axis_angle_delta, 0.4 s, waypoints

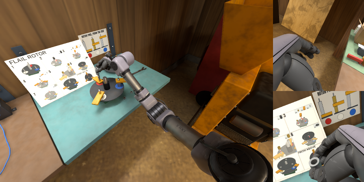R 727 -452 170, 56 58 -60, 73 -68 2, 15, tips 16 31 124, 22 61 125, 5 61 125, -12 43 56, -28 40 51. L 538 459 248, 71 41 -57, 50 -87 0, 96, tips 15 12 123, 26 -105 124, 5 -106 125, -16 -106 122, -40 -102 103. Base. Head -58 45. Camera 203 -69 581, 37 -60 -71, -85 -53 0

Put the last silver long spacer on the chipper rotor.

right position: 0.0 0.0 -1.0; rotation: -0.99 -0.08 -0.06 0.2; gripper: 0.1; thumb: 0.0 1.6 -0.5; index: -0.1 -0.8 -0.3; middle: 0.0 -0.7 -0.3; ring: 0.0 0.0 0.0; little: 0.0 -0.1 0.1
left position: -0.1 0.0 0.0; thumb: 0.0 0.0 0.0; index: 0.0 0.0 0.0; middle: 0.0 0.0 0.0
base: 0.0 0.0 0.0
